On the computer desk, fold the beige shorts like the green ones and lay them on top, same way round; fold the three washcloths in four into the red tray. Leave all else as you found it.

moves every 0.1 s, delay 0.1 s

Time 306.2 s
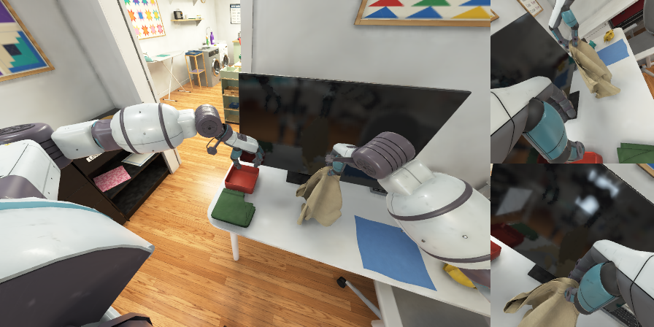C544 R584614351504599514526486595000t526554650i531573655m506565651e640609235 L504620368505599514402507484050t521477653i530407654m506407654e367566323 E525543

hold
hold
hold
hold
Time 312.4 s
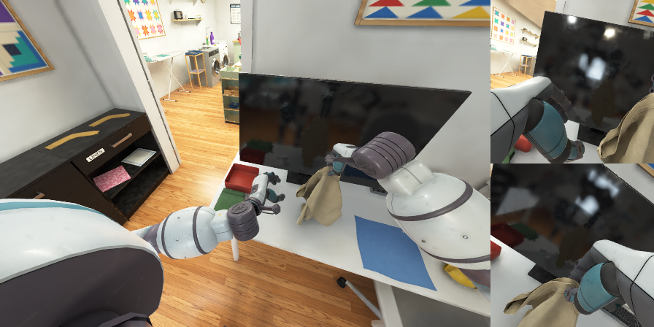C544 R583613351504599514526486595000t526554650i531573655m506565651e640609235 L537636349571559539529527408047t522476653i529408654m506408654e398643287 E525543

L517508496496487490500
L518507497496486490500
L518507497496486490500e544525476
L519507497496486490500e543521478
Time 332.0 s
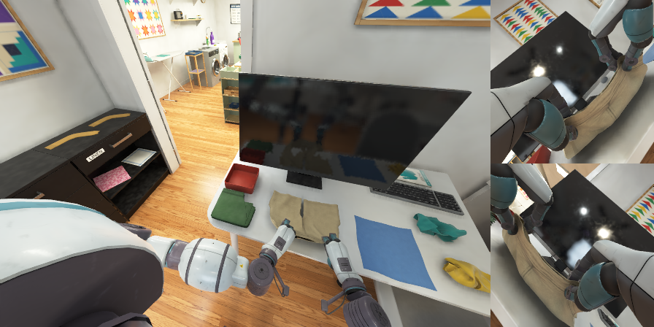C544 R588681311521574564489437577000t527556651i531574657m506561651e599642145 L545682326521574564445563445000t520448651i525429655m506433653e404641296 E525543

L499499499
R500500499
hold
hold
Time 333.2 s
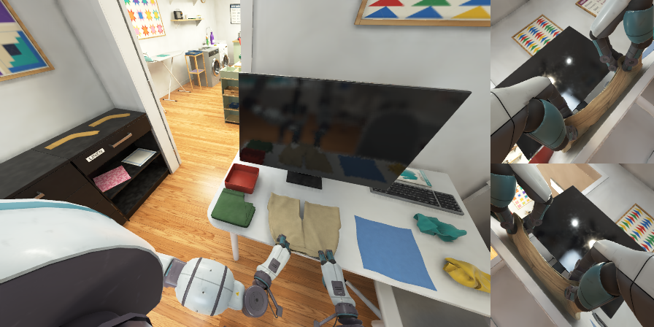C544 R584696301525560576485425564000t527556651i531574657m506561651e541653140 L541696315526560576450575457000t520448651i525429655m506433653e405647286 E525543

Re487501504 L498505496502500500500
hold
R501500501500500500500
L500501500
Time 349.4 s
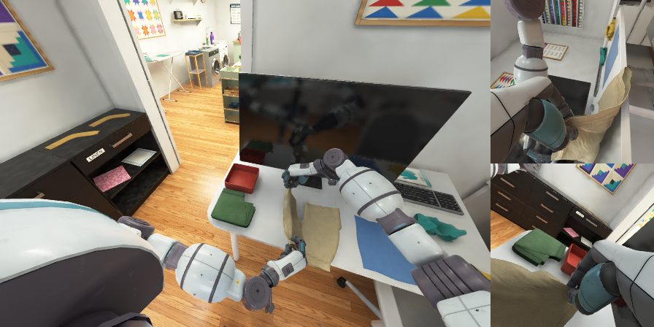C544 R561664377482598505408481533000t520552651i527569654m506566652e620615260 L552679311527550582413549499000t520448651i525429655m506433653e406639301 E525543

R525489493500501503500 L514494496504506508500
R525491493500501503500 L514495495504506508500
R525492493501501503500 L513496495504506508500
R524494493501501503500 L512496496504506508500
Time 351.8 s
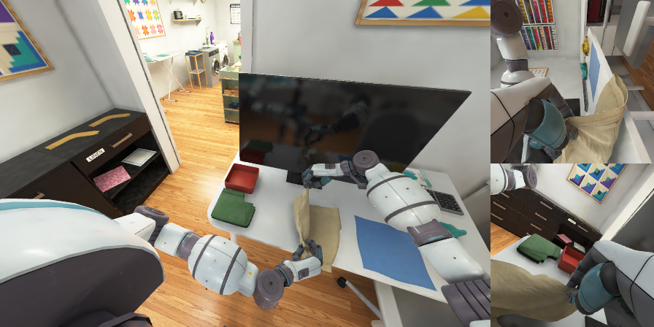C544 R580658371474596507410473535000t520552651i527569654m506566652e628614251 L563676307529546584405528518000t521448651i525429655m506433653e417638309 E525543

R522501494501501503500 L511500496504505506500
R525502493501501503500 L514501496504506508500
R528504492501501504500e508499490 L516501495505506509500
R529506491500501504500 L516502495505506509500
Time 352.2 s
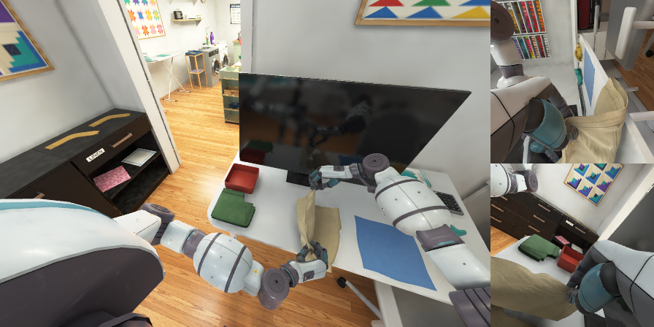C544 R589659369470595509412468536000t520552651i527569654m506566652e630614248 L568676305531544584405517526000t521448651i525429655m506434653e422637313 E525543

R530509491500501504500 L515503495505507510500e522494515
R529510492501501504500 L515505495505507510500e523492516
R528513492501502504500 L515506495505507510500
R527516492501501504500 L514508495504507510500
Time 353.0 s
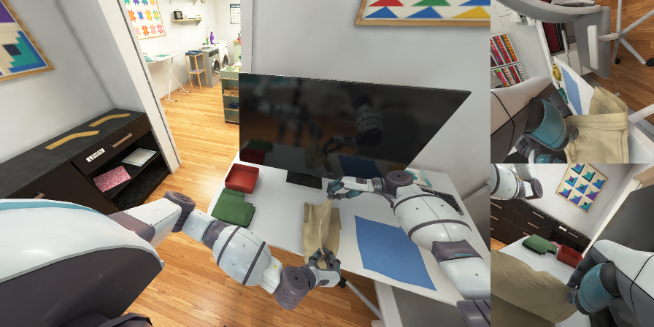C544 R610671362459590511418458539000t520552651i527569654m506566652e630617244 L579681302536540584412485544000t521448651i525429655m506434653e440632322 E525543

R517524495501502503500 L509512497504507510500t504472487
R516526496501502504500 L508513498505507510500e521489512
R513527497500501504500 L506513498505507510500
R510527498500501503500 L505513499505507510500
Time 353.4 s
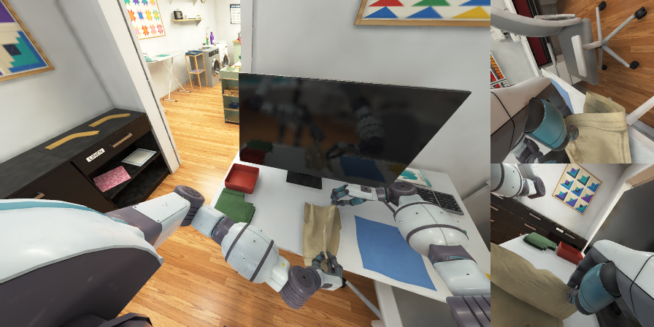C544 R617681360454588513421452539000t520552651i527569654m506566652e627619248 L583687301538539584419470551000t521448651i525429655m506434652e448629327 E525543

R507527498500501503500 L503514499504507510500
R505525499501501503500 L502513499504506509500
R504521500500501502500 L501510500503505507500
R502516500500501501500 L501508500503504506500
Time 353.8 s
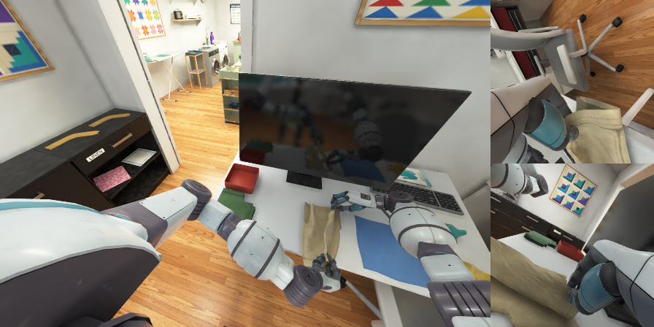C544 R619691360450585515424448540000t520552651i527569654m506566652e621619255 L584692300541539583428458555000t522448651i525429655m506434652e453626330 E525543

R501509499
R500504499500500500500 L500502499
hold
hold
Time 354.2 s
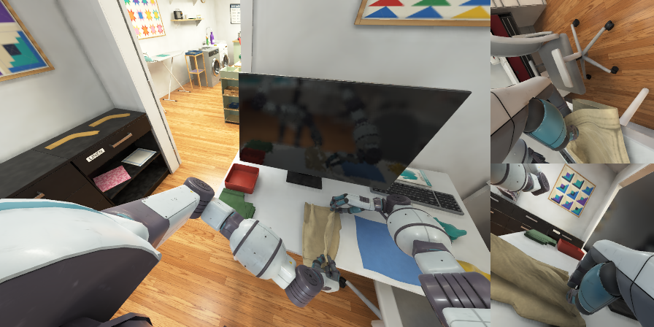C544 R619693360449585515425448541000t520552651i527569654m506566652e620618257 L584693300541538583431454556000t522448651i525429655m506434652e455625330 E525543

hold
hold
Rt505527488 Li504525490
Rt504520492i502484493m500496498 L500501500t503480492i504520492m501504498
R500501500t502502499i502496498m500504501 Lt500498499i503507497m500497501
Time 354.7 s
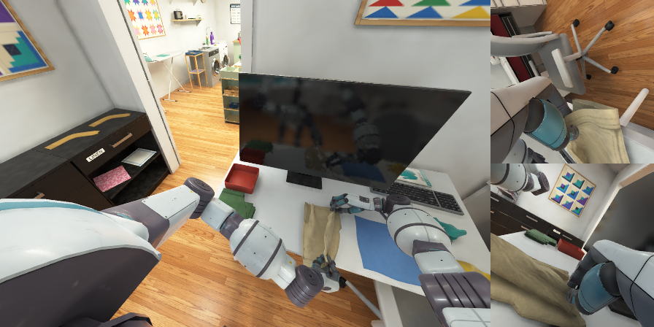C544 R619693360450585515425448541000t521552651i528569654m506566652e620618256 L584693300541539582431455556000t523447651i528428655m506434652e455625330 E525543

Rt501488502i502507500m500510502 Lt498511502i502497499m500491502
R500500501t500486502i501508500m500511502 Lt498513502i501496500m499490502
Rt500485503i500509501 Lt498514502i501495500m500492501
Rt500494501i500504501 Lt500506501m500497500
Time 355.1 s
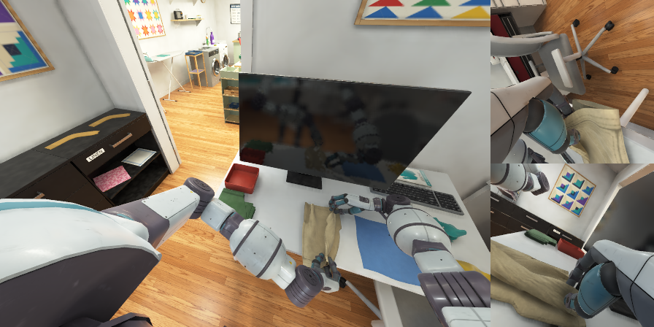C544 R619693360449585515425448541017t521540653i530577654m506577654e620618257 L584693300541539582431455556014t521459653i530425655m506424655e455625330 E525543

Lt500501500i500499500
Rt500497500i500503500m500504500 Lt501502500i500497500m500497500
Lt500502500
Rt500497500
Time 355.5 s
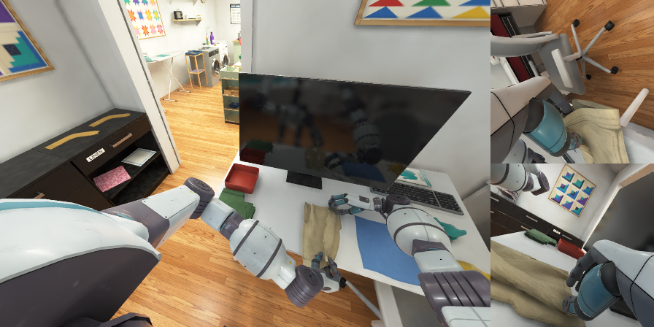C544 R619694360449585515425448541023t521536653i530580655m506580654e620618257 L584693300541539582431455556020t521462653i530422654m506422654e455625330 E525543

Rt500498500
hold
Rt500498500i500501500m500501500 Lt500502500i500499500m500499500
Rt500496500i500502500m500502500 Li500498500m500498500
Rt500496500 Lt500502500
Rt500496500
hold
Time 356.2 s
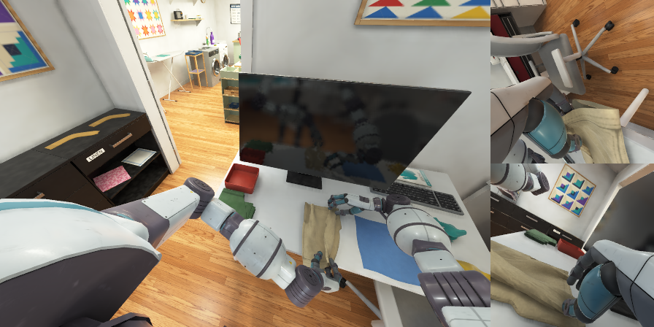C544 R619693360449585515425448541030t521533653i530583655m506583655e620618257 L584693300541539582431455556025t521465653i530419655m506419654e455625330 E525543

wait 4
R499501500t501500500
hold
hold
hold
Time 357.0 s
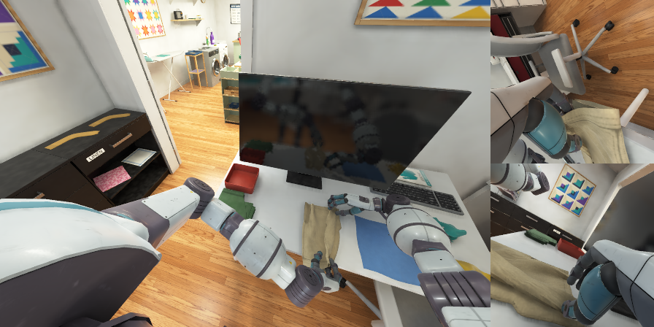C544 R619694360450585515425448541031t521531653i530583655m506583655e620618257 L584693300541539582431455556026t521465653i530419655m506419654e455625330 E525543

R510501497i500501500 L509500498t500501500i500499500
R521501493t500499500i500502500m500501500 L518501495t500502500m500499500
R529500492499500499500 L523499491499499498500i500498500m500498500e521506493
R529497491499501498500i500502500m500502500 L522497488497497495500e516510489
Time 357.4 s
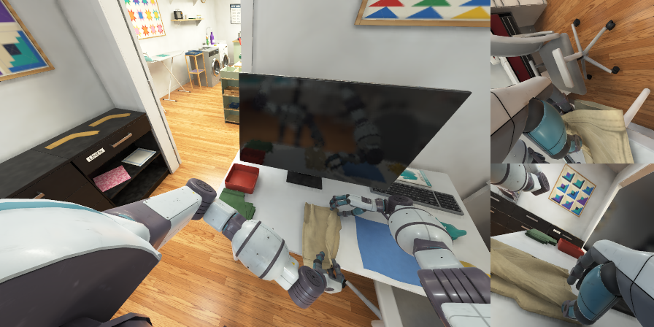C544 R625694358449585515425448541032t522531653i530584655m506584655e620614261 L589693299541538583431455556027t521466653i530418655m506418654e460626328 E525543

R526489492498501497500m500502500 L516490483496495491500t500503500i500497500m500497500e506516484
R523483492497502495500t500499500i500502500m500502500 L510485479495493488500t500501500i500499500m500499500e498520480
R517480494497503495500i500501500e524501468 L503486480494492486500t501503500i500498500m500498500e490522479
R514483493497504495500i500501500m500501500 L498492484494492485500t501501500
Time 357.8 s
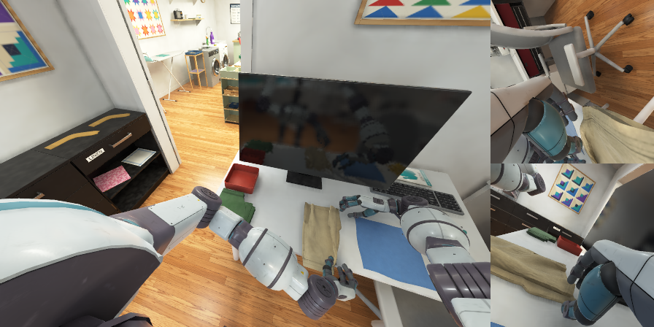C544 R635689355454588513423453544035t521530653i530586655m506586655e627612254 L595689292540539583421468552032t521468653i530416655m506416655e461634321 E525543

R510487493497504496500t500499500 L494498487494493486500t501502500i500498500m500498500
R508486494497505496500t500499500i500501500m500501500 L493499489495493486500t500501500
R507486495497505495500 L493499491495492486500t500502500i500498500m500498500
R506488493497505495500t500499500m500501500 L492501489495492485500m500499500
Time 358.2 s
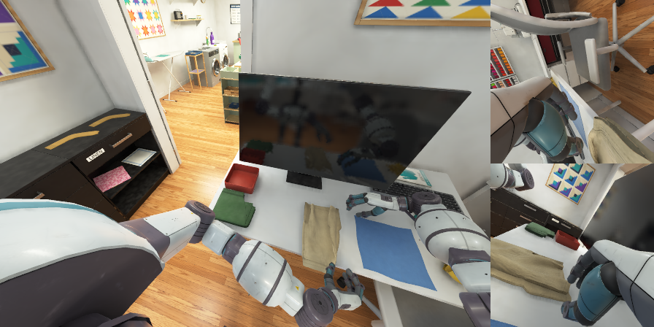C544 R639683352461591512423461551037t521530653i530587655m506587655e634613242 L593687287538538584411489545035t522470653i530414655m506414655e453642311 E525543

R505488493497505496500 L492500489494493485500t500502500i500498500m500498500
R505488492497505496500t500499500i500501500m500501500 L491500489494493486500m500499500e485515478
R503489493497505496500 L491500490495492486500t500502500m500498500e487513479
R503490494497505495500t500499500 L492500491495492486500i500499500
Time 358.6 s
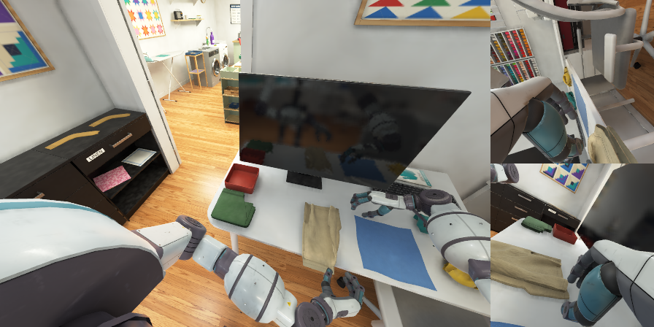C544 R642679349469594510424469558038t521529653i530588655m506588655e640612232 L589687283536539585407511535039t521471653i530412655m506412655e447649302 E525543

R503490493498505496500 L492500493495492486500t500502500i500499500
R502490492497505496500t500499500m500501500 L492500493495492486500m500499500
R501491492497505496500 L491501493494492486500t500502500i500498500m500499500
R502489494497505495500t500499500i500501500 L493500494494493486500
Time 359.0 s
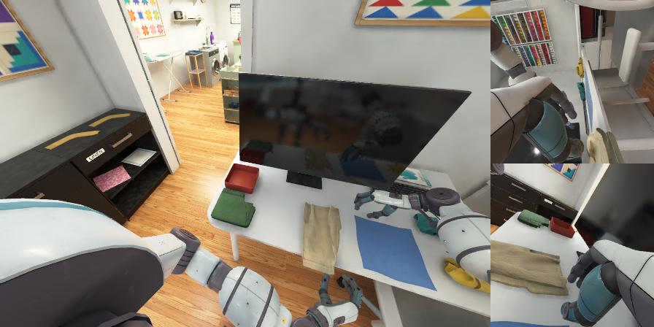C544 R643675346475597507427476564040t521528653i530588655m506589655e644610225 L586687280534539586408531522042t521473653i530411655m506411655e442654292 E525543

R502491493497505495500 L493500496495492486500t500502500m500498500
R502491493497505496500 L494501497495492486500e499507484
R501491493498505496500 L494501498494492486500i500499500
R502491492498505497500t500499501m500501500 L495500499494492486500t500501500m500499500
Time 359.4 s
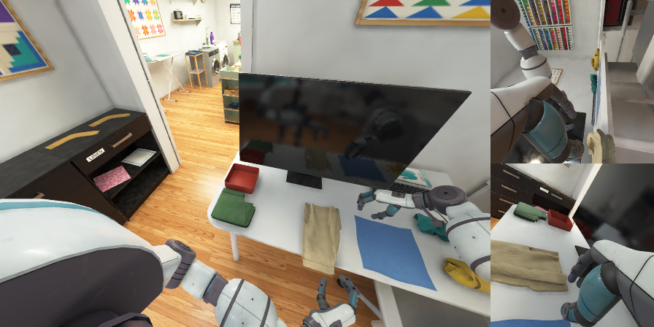C544 R644671344482598505431484570041t521528653i530589655m506589655e647607218 L583687279533540586414551509045t521475653i530409655m506409655e441657286 E525543

R501492491498506497500 L494501499494492487500t500501500i500498500
R501492491498506497500t500499500 L495501500495492487500m500499500
R501491491499506497500e509490483 L494503501495492486500t500502500m500499500
R501492491499506498500i500501500e508490483 L494504500494492486500m500499500
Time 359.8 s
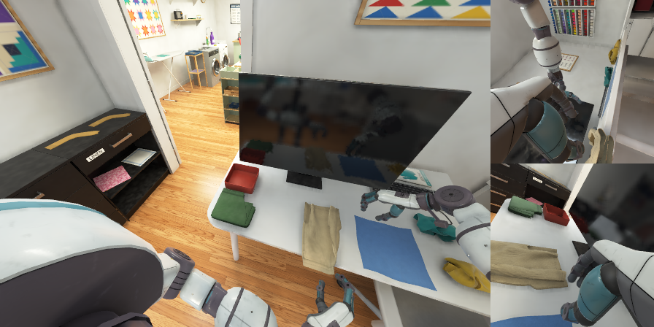C544 R645668341487599504435489575042t521527654i530589655m506590655e650605213 L581688279531541586423564497047t521476653i530408655m506408655e441659280 E525543

R501492491499506498500 L494505500494492486500i500499500m500499500
R500491491499506498500 L494505501494492486500m500499500
R500492489499506497500 L493507501494492487500t500501500m500499500e505505486
R500492489499506497500t501499500i500501500m500501500 L492507502494492487500i500499500m500499500e506504487
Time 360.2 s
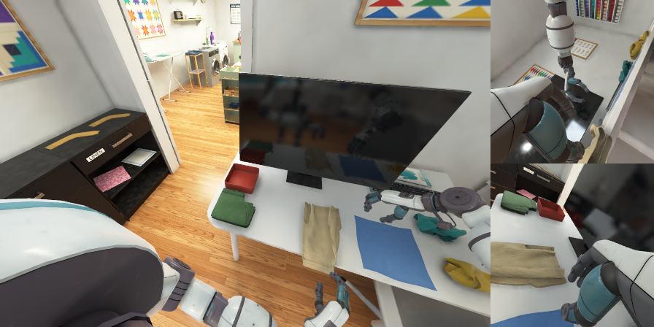C544 R645664337491600503443493582043t521526653i530590655m506590655e653601205 L578690279530543585441579481050t521477653i530407655m506407655e442662272 E525543

R499493489498506497500 L493507502495492487500t500502500m500499500
R499493490498506498500 L493507502495492486500
R499494489498506498500 L492509502494492486500i500499500m500499500
R498493489499506498500 L492508503494492487500
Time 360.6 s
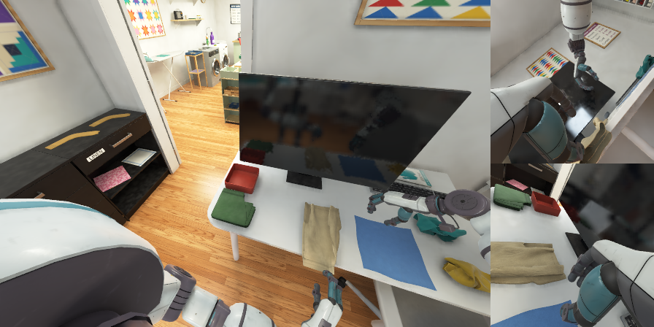C544 R645661332496600501450497586045t522525653i530591655m505591655e655597199 L575693280529544585460586469052t521479653i530406655m505406655e444663267 E525543

R498492490499505497500 L493507503494492488500t501501500i500498500m500498500
R498494490499505498500 L493508502494493488500
R499495492499504498500 L494507503496494490500t501501500
R499497494500503499500 L496505502497495493500t500501500
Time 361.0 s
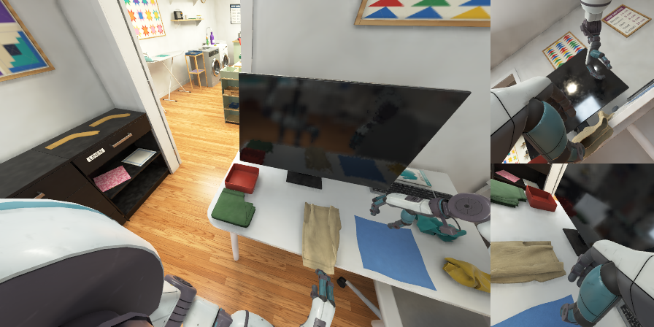C544 R645658328499600500456500590045t522525653i530591655m505591655e657594194 L572696281529546584480589458055t521479653i530404655m505404655e446664261 E525543

R499499497500502499500 L498502501498497496500
hold
hold
R500500500 L500500500
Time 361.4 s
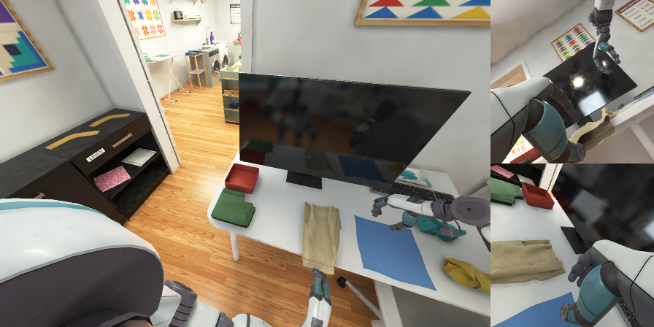C544 R644658327500600500459500591045t522525653i530591655m505591655e657593192 L571697281528547584486588456056t521480653i530404655m505404655e446665260 E525543

hold
hold
hold
R501500500 L501500500
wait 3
R493502504500497500500t500501500i500499500m500499500 L500502501t500501500i500499500m500499500
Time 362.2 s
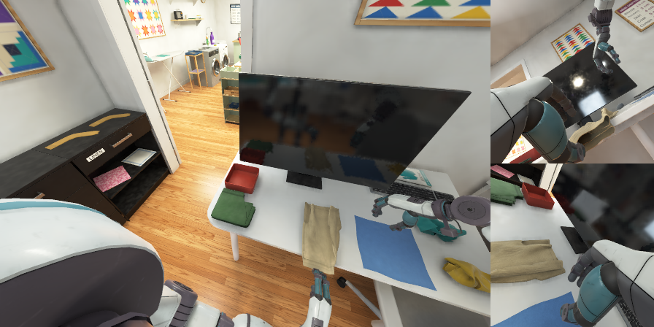C544 R645658327500600500459500591045t522525653i530591655m505591655e657593192 L571697281528547584485588456056t521480653i530404655m505404655e447665259 E525543

R486505509500494500500t500502500i500497500m500498500 L501504502t500502500
R479509515500490500500t500503500 L502506503i500498500m500498500
R475511519500488500500t500512498i500492498m500496498 L502507505m500499500
R472513521500487500500t500502500i500497500m500497500 L503508506t500502500i499497500m500498500
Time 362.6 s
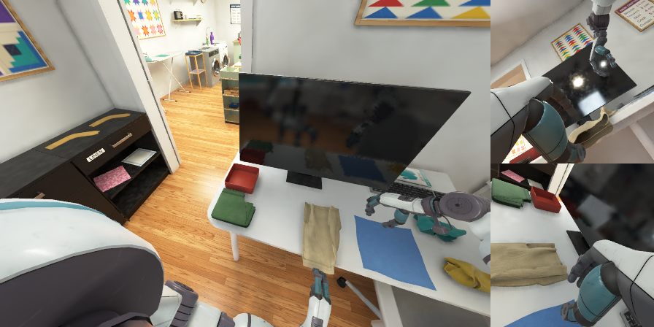C544 R637661332500600500448500585038t522529653i530587654m506588654e655598200 L572699283528547584486589456059t521481653i530402655m505402655e448665260 E525543

R471514522500486500500t500503500i500496500m500495500e491513532 L504508507i499499500
R471514521500486500500t500500501i500498501 L504507508t500503500i500497500m500497500
R472515521500485500500i500496500m500495500 L504507509t500501500i500499500m500499500
R474516520500485500500t500503500i500495500m500495500 L505506509t500503500i500497500m500497500e506499507
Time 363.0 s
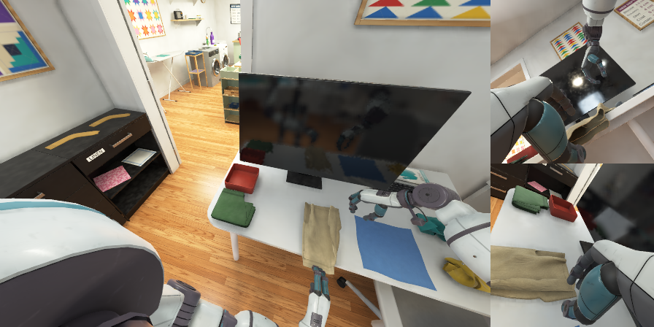C544 R625667340500600500432500573030t522533653i530582655m506583654e651603213 L574702286528546584485589456063t521484653i530400655m505400655e449665260 E525543

R475517520500485500500t500504500i500495500m500495500 L505504510499500501500
R476517520500486500500i500495500m500495500 L505503512
R476517519500486500500t500504500i500495500m500495500 L506502513
R478518518500486500500t499504500i500496500m500495500 L507502514
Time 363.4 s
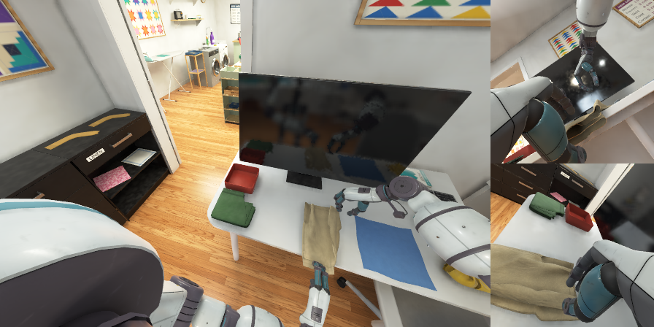C544 R615674348500600500418500557020t522537653i530576655m506577654e644608226 L576704290527547584485588455067t521486653i530398655m505398655e452664263 E525543

R479518518500486500500t499504500i500495500m500495500 L507502515
R481518517500486500500t500504500m500496500 L507502515
R483517515500487500500t500504500i500496500m500496500 L507502515
R487514512500490500500t500504500 L506500513
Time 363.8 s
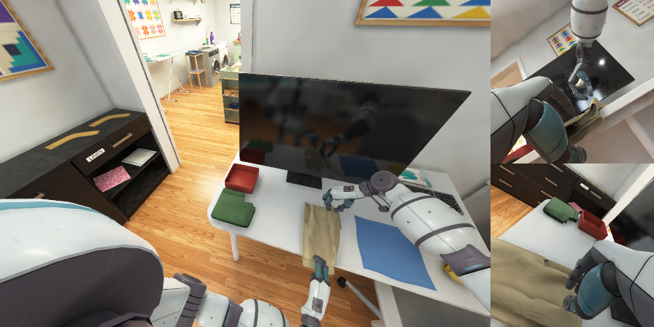C544 R608681355500600500408500540010t521541653i530571655m506572655e637612238 L579705296527547584485588455067t521486653i530398655m505398655e454664265 E525543

R490511508500492499500t500504500 L505500510
R495507504t500505498i500496498m500498499 L503500505
Rt501511496i500492497m500496498
R500500500500500500500t500499500i500501500m501500500
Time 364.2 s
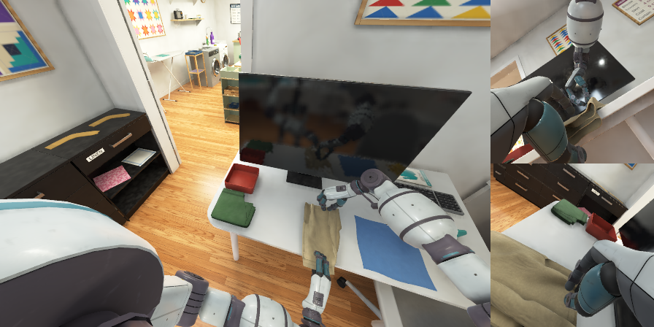C544 R605684357500600500406500533000t522548651i530567653m506569654e634613243 L580705299528547584485588455067t521486653i530398655m505398655e455663266 E525543

Rt500502500i500499500m500499500
Lt500497500i500502500m500502500
Rt501509497i499494498m500497499 Lt500496500
Rt500497501i500504501m500502500 Lt501486499i500509499m501505499
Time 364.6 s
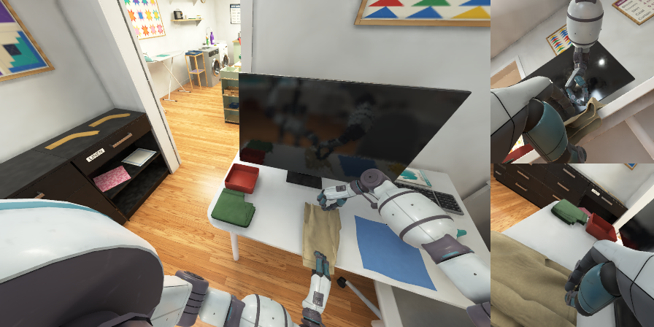C544 R605684357500600500406500533000t522550651i530566653m506568654e634613243 L580705299528547584485588455064t521484653i530399655m505399655e455663266 E525543

Rm500503501 Lt500498500i500502500m500503500
Rt500495502 Lt500493499i500505499m500504499
L500499500t500502500i500500501m500501500
L500498500t500498500i500504500m500504500
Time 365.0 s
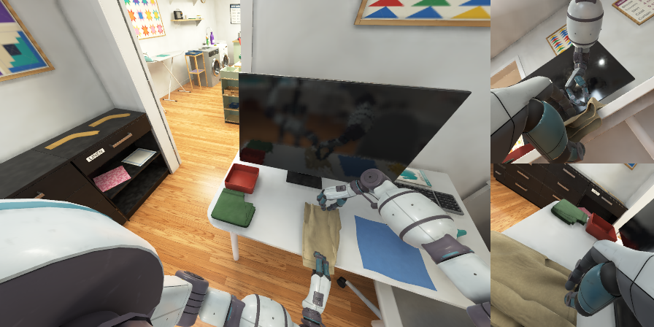C544 R605684357500600500406500533004t522546653i530570654m506570654e634613243 L580704299528547584485588455052t522477653i530405654m506403654e455663266 E525543

L500497501t500498501i500504501m500504501
L500497501i500505500m500506500
L500496501t500497500i500505500m500505500
L500496500t500495500i500506500m500506500
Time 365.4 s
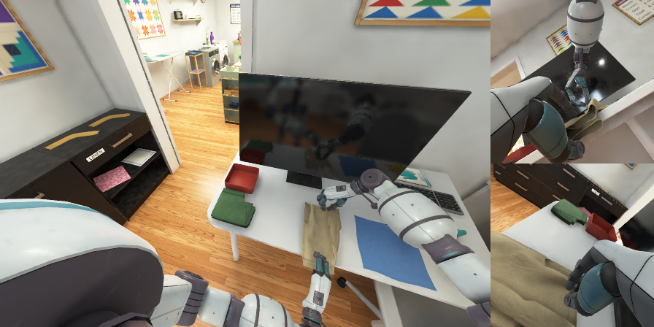C544 R605684357500600500406500533005t521545653i530570654m506570654e634613243 L580703299528547584485588455045t522475653i530410655m506409655e454663267 E525543

L500496501i500506500m500505500
L500497501t500495500i500505500m500506500
L500497501t500493500i500506500m500505500
L500497500t500491500i500507500m500506500
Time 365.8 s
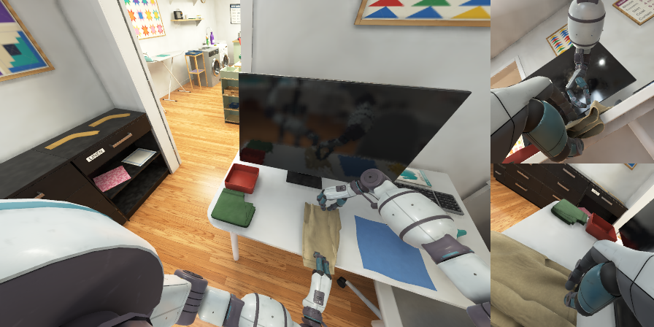C544 R605684357500600500406500533005t521545653i530570654m506570654e634613243 L580702300528547584485588455033t522469653i529417655m506416655e454663267 E525543

L500496500t500489500m500505500
L501496500t500496500i500506500m500505500
L501496500t500496500i500506500m500505500
Lt500496500i500506500m500505500
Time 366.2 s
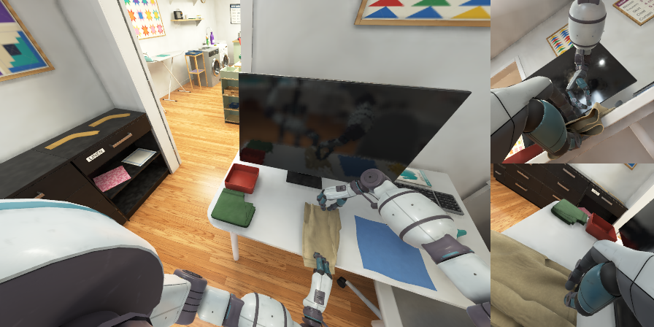C544 R605684357500600500406500533005t521545653i530570654m506570654e634613243 L580700300528547584485588455018t522462654i529424655m506422655e454663267 E525543

L500499500i500506500m500505500
Lt500495500m500506500
Lt500494500i500506500m500506500
Li500507500m500506500
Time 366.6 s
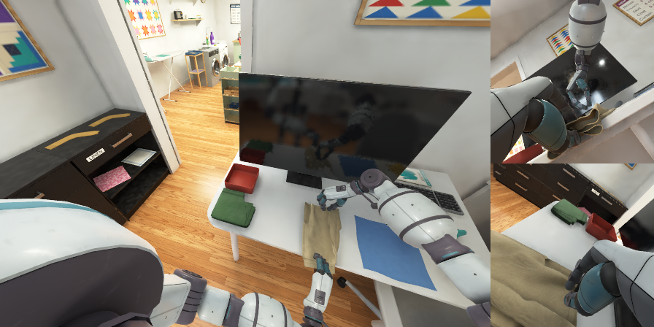C544 R605684357500600500406500533005t521545653i530570654m506570654e634613243 L580700300528547584485588455007t522457654i529430655m506428655e454663267 E525543

Lt500494499i500507499m500506499
Lt500493499i500508498m500506499
Lt500495499m500506499
Lt500498499i500503499m500505500
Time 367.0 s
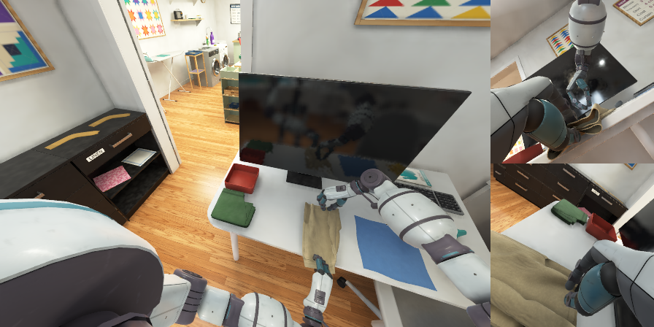C544 R605684357500600500406500533005t521545653i530570654m506570654e634613243 L580700300528547584485588455001t522455654i530433656m506434655e454663267 E525543

Lm500506500
Lt501483495i500512496m501504498
Lt503469489i499520492m501507495
Lt504460483i498525488m501510493
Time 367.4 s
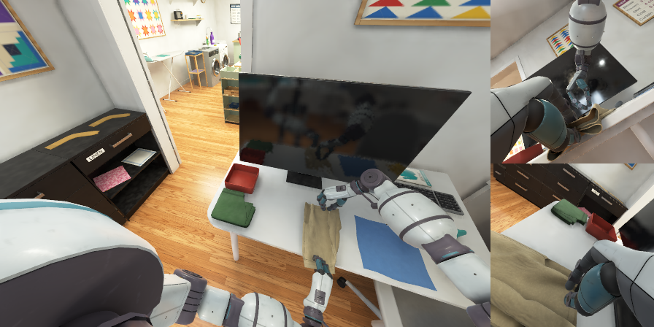C544 R605684357500600500406500533005t521545653i530570654m506570654e634613243 L580700300528547584485588455000t522454654i531434656m506436655e454663267 E525543

Li498526488
hold
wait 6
R500505500
R500511500
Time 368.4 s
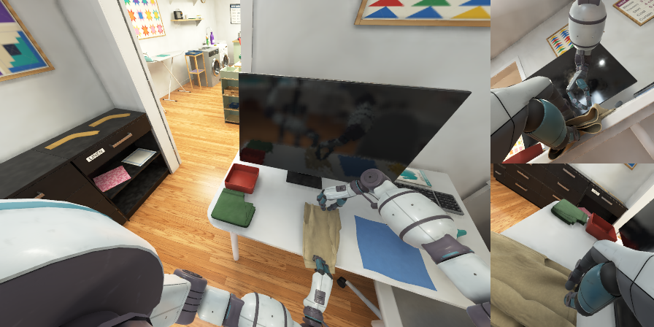C544 R605684357500600500406500533005t522545653i530570654m506570654e634613243 L580700300528547584485588455000t522453654i530434656m505437654e454663267 E525543

R501517500
R501519500e496503502
R502517499
R504514498
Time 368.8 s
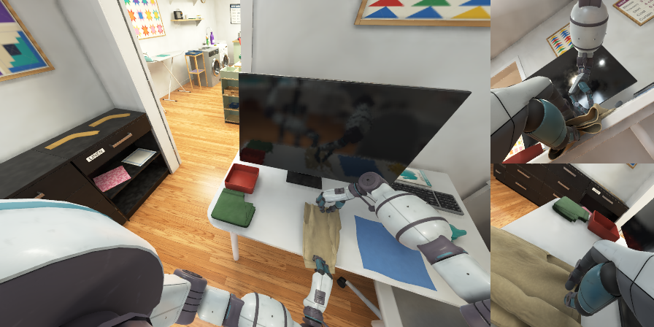C544 R605691357500600499406500533005t522545653i530570654m506570654e632615244 L580700300528547584485588455000t522453654i530434656m505437654e454663267 E525543

R509511496
R515507495
R519501494
R519497493 L500500500
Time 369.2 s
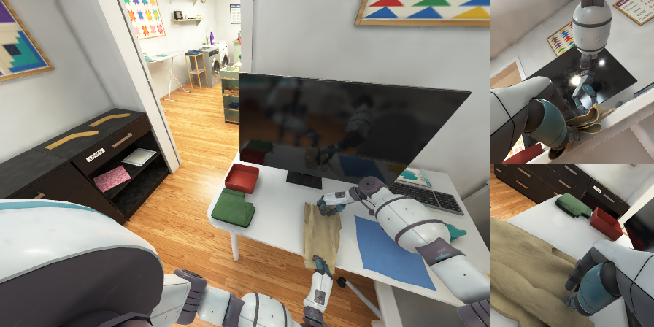C544 R609695356500600500406500533005t522545653i530570654m506570654e632615243 L580700300528547584485588455000t522453654i530434656m505437654e454663267 E525543

R518495493
R518493493
R518492494
R519492494
